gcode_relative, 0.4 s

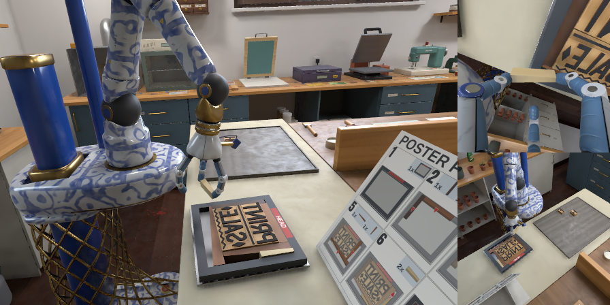R 277 -213 85, -20 0 -98, -10 -99 2, 77, tips 0 -48 147, 42 24 146, -37 22 146. Base. Camera 298 -879 452, 8 92 -39, 99 -11 -4

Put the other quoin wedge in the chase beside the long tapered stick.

G91 G1 X-7.9 Y-58.3 Z-8.6 A-4.7 B1.6 C-16.3 S61.3
